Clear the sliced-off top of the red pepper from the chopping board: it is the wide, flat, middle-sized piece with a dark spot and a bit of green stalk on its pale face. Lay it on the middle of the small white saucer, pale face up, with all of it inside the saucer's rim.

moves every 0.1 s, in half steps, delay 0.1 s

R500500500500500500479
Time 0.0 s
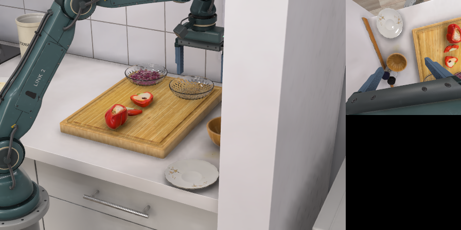C527 R514641581500600500411500546110

R491504512500494500500
R477512533500486500500
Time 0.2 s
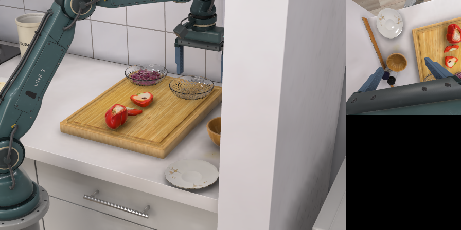C527 R514641581500600500411500546108

R462518554500478500500
R451524568500472500500
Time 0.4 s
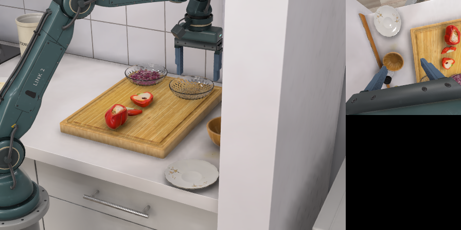C527 R511643586500600500408500540089

R443526578500468500500
R441528579500468500500
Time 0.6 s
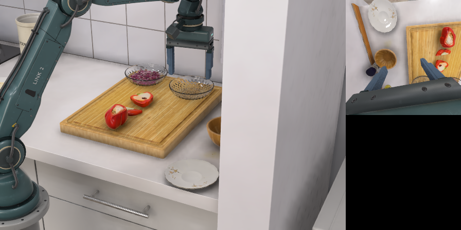C527 R506645594500600500405500530089

R441530581500468500500
R443528578500468500500
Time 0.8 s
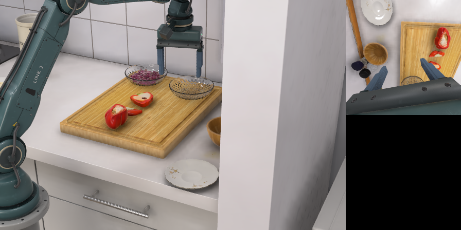C527 R499648602500600500402500518089

R443528578502468500500
R443528578502468500500
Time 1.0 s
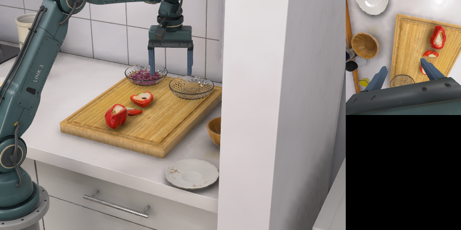C527 R494651611500600500400500506089

R443532580500466500500
R445536578500466500500
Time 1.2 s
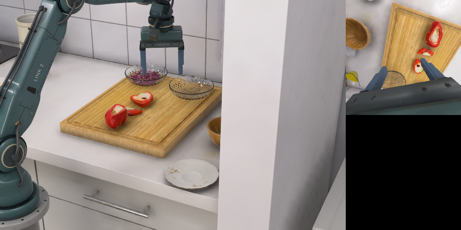C527 R488655619501600500400501494089

R447544572500468502500
R449556568500468502500
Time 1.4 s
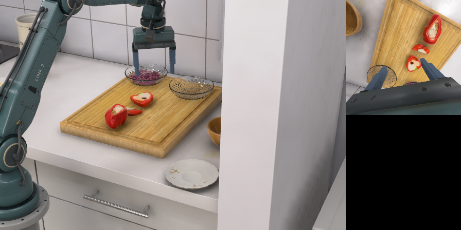C527 R482659628501600500402500482089

R460564556502472500500
R472568541502476500500
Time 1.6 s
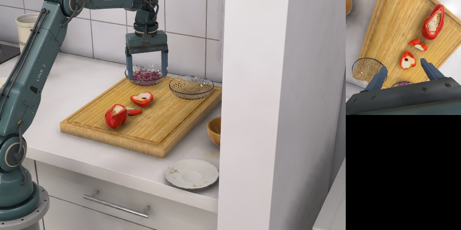C527 R477665635500600499404500470089

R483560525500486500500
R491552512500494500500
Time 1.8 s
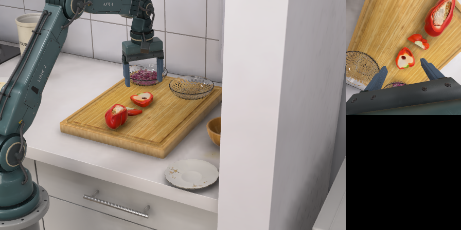C527 R474672639500600500407500463089

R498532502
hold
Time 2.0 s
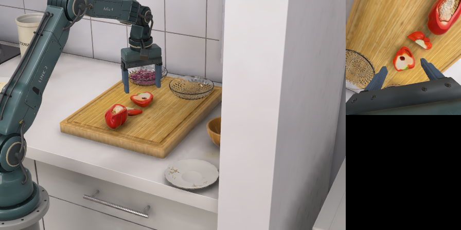C527 R474677639500600500408500462089

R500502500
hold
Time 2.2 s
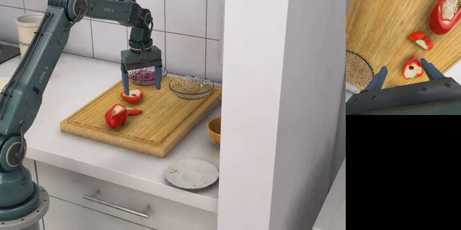C527 R474678639500600500407500462089

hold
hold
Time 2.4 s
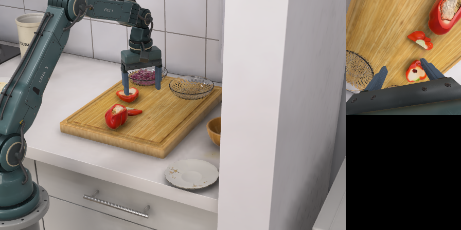C527 R473678639500600500407500462089

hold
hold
